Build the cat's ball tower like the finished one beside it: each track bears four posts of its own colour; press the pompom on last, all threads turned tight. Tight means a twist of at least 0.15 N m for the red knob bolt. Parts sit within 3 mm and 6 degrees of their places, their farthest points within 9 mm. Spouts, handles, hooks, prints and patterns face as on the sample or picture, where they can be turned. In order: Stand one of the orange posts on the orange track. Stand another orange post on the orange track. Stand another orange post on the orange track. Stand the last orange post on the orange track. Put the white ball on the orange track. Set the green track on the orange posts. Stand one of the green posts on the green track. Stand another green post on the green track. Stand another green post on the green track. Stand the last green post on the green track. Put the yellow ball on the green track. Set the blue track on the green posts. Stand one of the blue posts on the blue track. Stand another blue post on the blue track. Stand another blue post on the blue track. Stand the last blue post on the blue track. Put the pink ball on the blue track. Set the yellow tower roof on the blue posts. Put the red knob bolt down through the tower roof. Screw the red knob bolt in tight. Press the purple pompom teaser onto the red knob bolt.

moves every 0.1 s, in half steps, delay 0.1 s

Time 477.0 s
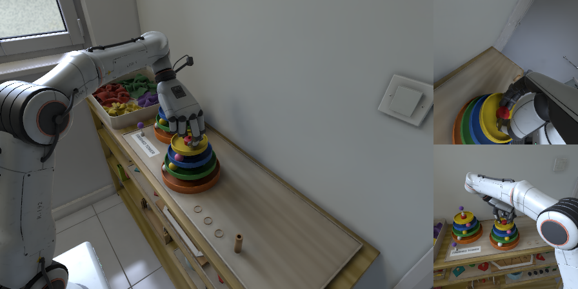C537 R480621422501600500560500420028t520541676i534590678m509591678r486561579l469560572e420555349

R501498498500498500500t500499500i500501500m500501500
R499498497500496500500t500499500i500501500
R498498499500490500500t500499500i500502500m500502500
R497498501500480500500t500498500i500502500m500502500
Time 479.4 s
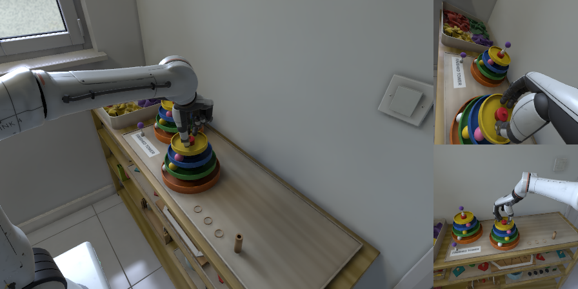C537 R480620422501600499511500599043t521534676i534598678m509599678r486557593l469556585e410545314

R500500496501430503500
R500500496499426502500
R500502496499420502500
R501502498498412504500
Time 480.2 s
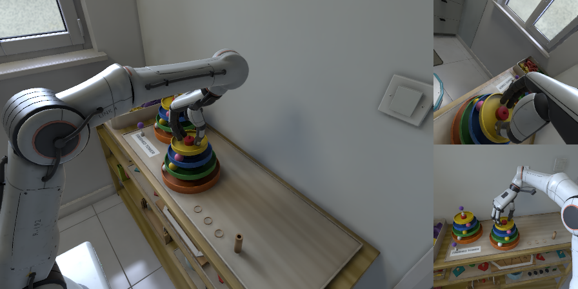C537 R480620422501600502410501543043t521534676i534598678m509599678r486557593l469556585e437557340

R499500497496466503500
R499500497496488503500
R499498497
hold
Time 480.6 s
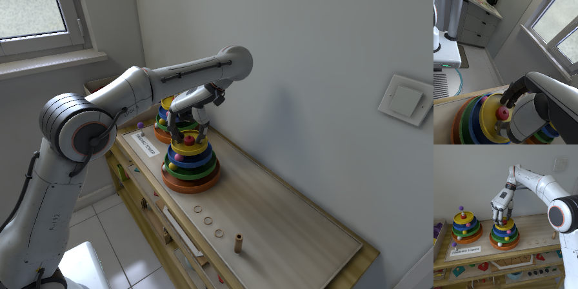C537 R480621421500600501403500523043t521534676i534598678m509599678r486557593l469556585e440560345

Rt500501500i500499500m500499500
Rt500505500i500495500m500495500
hold
Rt500504500i500495500m500495500
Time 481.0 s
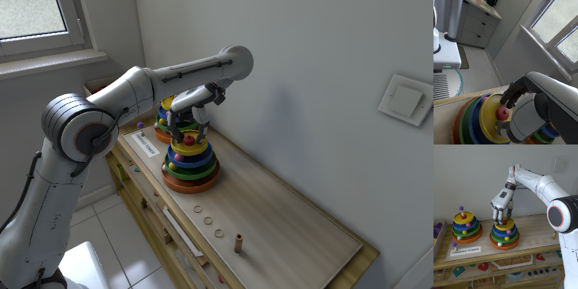C537 R480621421500600500403500524040t521536676i534597678m509597678r486557593l469556585e441560345

Rt500504500i500495500m500495500
Ri500495500m500495500
Rt500499500i500495500m500501500
Rt501506498i499498499m500497498l501500499
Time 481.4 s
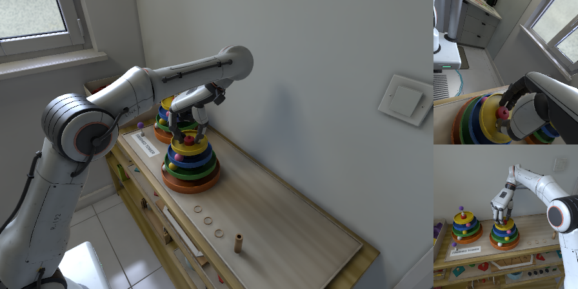C537 R480620421500600500403500524031t521539677i534590678m509592678r486557593l469556585e441560345

Rt502516496i499494498m500493497r500501497l501500496
Rt502522494i498491497m500490496r500500496
Rt501517496i499492498m500492498r500500496l501501496
Rr500500496l501501496
Rr499500496
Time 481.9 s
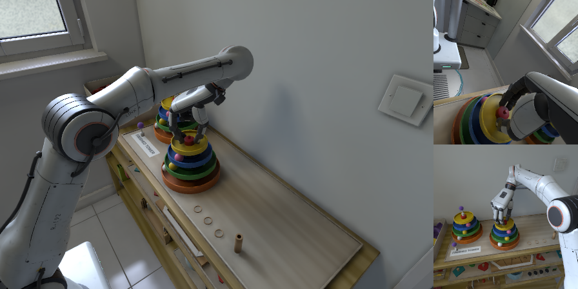C537 R480621421500600500403500524028t521541676i534590678m509591678r486557589l470556580e441560345

Rm499492497r499501496l500501497
Rt501517496r500501496l500501497
Rt502518495r500501496l500501497
R499502497500510500500
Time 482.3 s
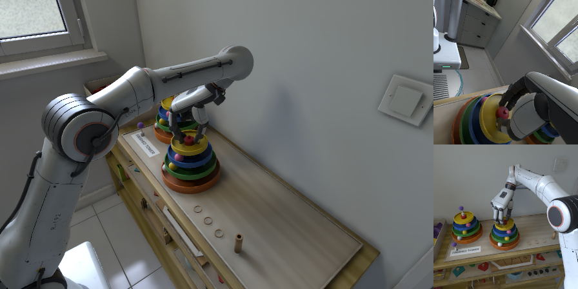C537 R480621421500600500403500524028t521541676i534590678m508591678r486558584l470558575e441560345

R498506499500526500500r499501497l500501498
R498506499500548500500t502520495i498491497m500491497r500502498l500501498
R498506499501570498500t502522494i498490497m500490497r500502498
R498506499503582499500t502524493i498489497m500489496r500502499
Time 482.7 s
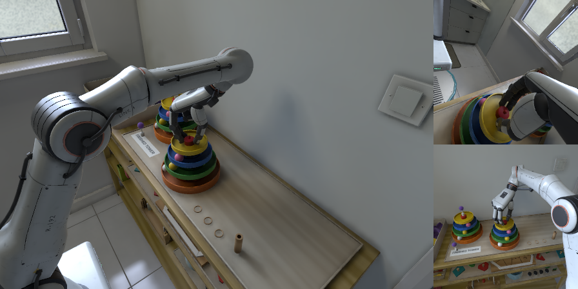C537 R480621421500600499412500548027t521541676i534589678m508591677r486559580l469559573e435555338

R498504499503588499500r499502499
R498504499503590499500
R497504501504584497500
R497504501504580497500
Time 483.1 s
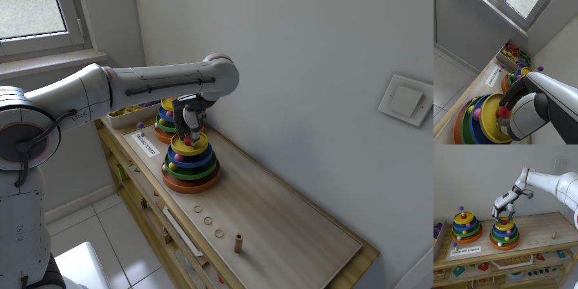C537 R479621422499600499459501591027t521541676i534589678m509590677r486561580l469559572e421547323

R497504501504572497500
R497504501504568497500
R499504502502564496500
R499504502501558498500
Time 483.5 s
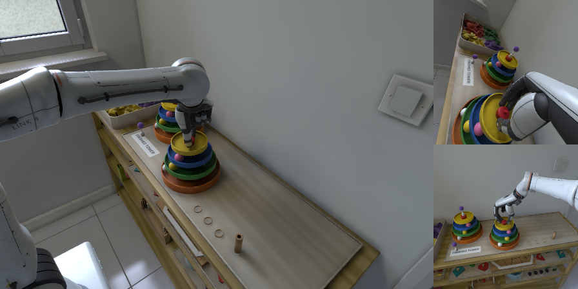C537 R479621422499600500511501599027t519541676i534589678m509591677r485561580l469559572e409545313

R500504500501554498500
R500504500501552498500
R500504500501550498500t506524493
R499506502501550498500
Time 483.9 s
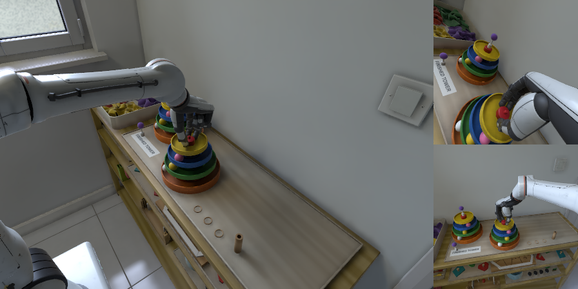C537 R479621422499600500550500587027t519542676i534588678m509591677r485561580l469559572e405545309

R499506502501548498500
R499506502501540498500
R499506502498530499500
R500506500498516499500
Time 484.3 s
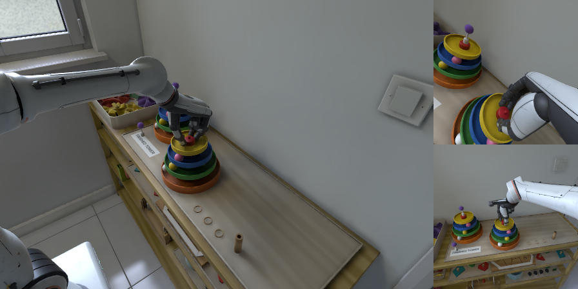C537 R479621422500600501572499569027t518542676i534588678m509591677r485561580l469559572e404545308

hold
R500506500500502500500
Rt508524493
hold
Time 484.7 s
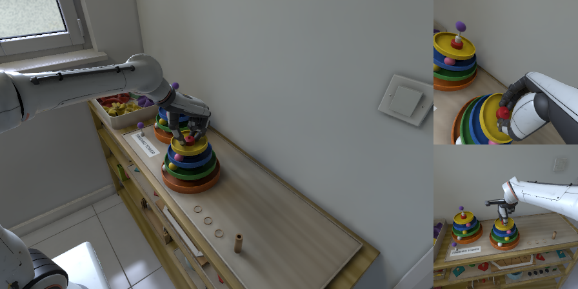C537 R479621422500600500577500564027t518542676i534588678m509591678r485561580l469559572e405545308

R498506499500502500500
R498506499500512500500
R500506500500526500500
R499506502500536500500
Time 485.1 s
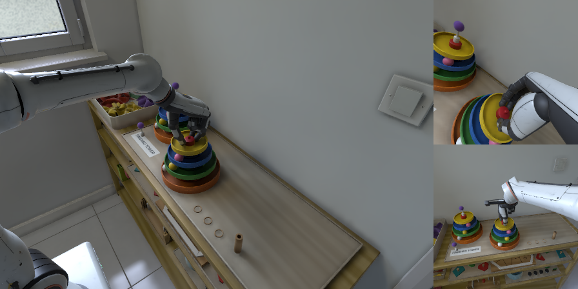C537 R479621422500600500581499559027t519542676i534589678m509591678r485561580l469559572e405545309

R499506502500542500500
R499506502499536502500
R500506500499526502500t509524493i498489496
R500506500500514500500
